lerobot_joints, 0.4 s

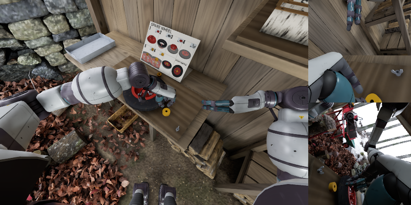R joints 5 31 19 123 -78 92 80, 450 -259 1051, 52 50 -69, -43 85 30, 119, tips 21 -14 152, 30 130 154, 6 130 155. L joints 59 42 -69 121 65 -58 -7, 483 -27 962, 2 -4 -100, -21 98 -5, 3, tips 21 -41 153, 24 -75 154, 9 -54 93. Torso joints 559. Base. Head 5 56. Camera 112 6 1527, 56 5 -83, 9 -100 0
{"right_j1.pos": 4.8, "right_j2.pos": 30.9, "right_j3.pos": 18.9, "right_j4.pos": 123.3, "right_j5.pos": -77.7, "right_j6.pos": 91.7, "right_j7.pos": 80.3, "right_grip.pos": 100, "right_thumb_x.pos": 21.3, "right_thumb_y.pos": -13.6, "right_thumb_z.pos": 151.9, "right_index_x.pos": 29.9, "right_index_y.pos": 129.6, "right_index_z.pos": 153.6, "right_middle_x.pos": 5.8, "right_middle_y.pos": 130.3, "right_middle_z.pos": 154.5, "left_j1.pos": 58.5, "left_j2.pos": 42.2, "left_j3.pos": -69.0, "left_j4.pos": 121.4, "left_j5.pos": 65.0, "left_j6.pos": -58.3, "left_j7.pos": -7.2, "left_grip.pos": 3, "left_thumb_x.pos": 21.3, "left_thumb_y.pos": -41.2, "left_thumb_z.pos": 152.9, "left_index_x.pos": 23.9, "left_index_y.pos": -75.0, "left_index_z.pos": 154.5, "left_middle_x.pos": 8.7, "left_middle_y.pos": -54.3, "left_middle_z.pos": 93.1, "t1.pos": 558.9, "forward.pos": 0.0, "left.pos": 0.0, "turn_left.pos": 0.0, "pan.pos": 4.9, "tilt.pos": 56.1}

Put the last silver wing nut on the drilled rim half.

{"right_j1.pos": 4.7, "right_j2.pos": 30.8, "right_j3.pos": 18.9, "right_j4.pos": 123.2, "right_j5.pos": -77.7, "right_j6.pos": 91.7, "right_j7.pos": 80.2, "right_grip.pos": 100, "right_thumb_x.pos": 21.3, "right_thumb_y.pos": -13.5, "right_thumb_z.pos": 151.9, "right_index_x.pos": 30.0, "right_index_y.pos": 129.5, "right_index_z.pos": 153.6, "right_middle_x.pos": 5.7, "right_middle_y.pos": 130.2, "right_middle_z.pos": 154.5, "left_j1.pos": 60.2, "left_j2.pos": 35.6, "left_j3.pos": -74.0, "left_j4.pos": 120.9, "left_j5.pos": 74.6, "left_j6.pos": -59.6, "left_j7.pos": -23.8, "left_grip.pos": 3, "left_thumb_x.pos": 20.8, "left_thumb_y.pos": -40.8, "left_thumb_z.pos": 153.0, "left_index_x.pos": 23.6, "left_index_y.pos": -75.1, "left_index_z.pos": 154.4, "left_middle_x.pos": 8.7, "left_middle_y.pos": -54.2, "left_middle_z.pos": 93.0, "t1.pos": 559.3, "forward.pos": -0.1, "left.pos": 0.0, "turn_left.pos": 0.0, "pan.pos": 4.8, "tilt.pos": 56.1}
